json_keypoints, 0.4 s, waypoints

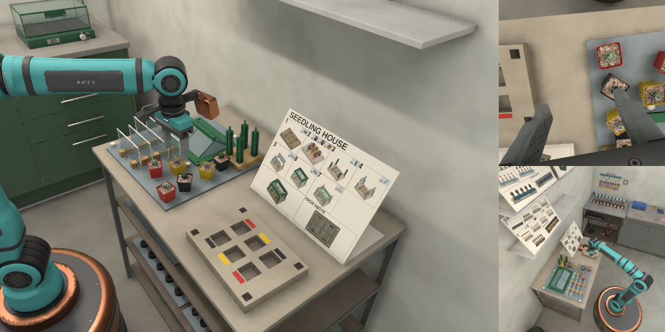R 481 -291 228, 0 0 -100, 0 100 0, 66. Base. Camera -60 -1062 865, 60 54 -60, 69 -72 4
{"arm": {"points": [481.0, -291.1, 348.5, 480.6, -334.4, 228.5, 480.5, -248.0, 228.5]}, "base": [0.0, 0.0, 0.000]}

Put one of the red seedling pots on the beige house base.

{"arm": {"points": [470.7, -231.0, 203.8, 470.4, -274.2, 83.9, 471.1, -187.8, 83.8]}}
